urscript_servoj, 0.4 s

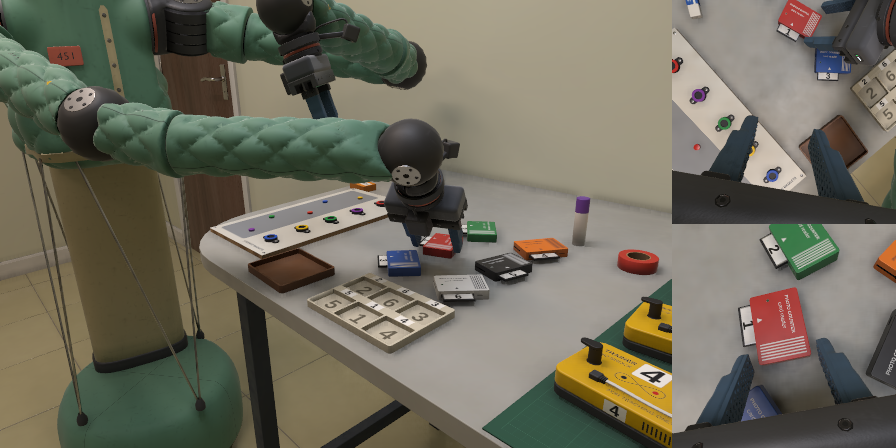R joints 69 -20 -65 32 -93 80 -79, 838 432 830, -32 48 -82, 83 55 -1, 59. L joints 65 57 -60 123 65 -110 104, 689 326 1005, 21 23 -95, 75 -67 0, 48. Torso joints 659. Camera 1453 -57 1141, -84 42 -33, 46 88 -5
servoj([1.2036, -0.3556, -1.1354, 0.5499, -1.6273, 1.4042, -1.3798]) # right
rq_move(119) # right
servoj([1.1393, 0.9950, -1.0462, 2.1420, 1.1301, -1.9166, 1.8171]) # left
rq_move(144) # left
set_torso([0.659])

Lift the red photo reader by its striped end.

servoj([1.1968, -0.3622, -1.1400, 0.5230, -1.6288, 1.3935, -1.4032]) # right
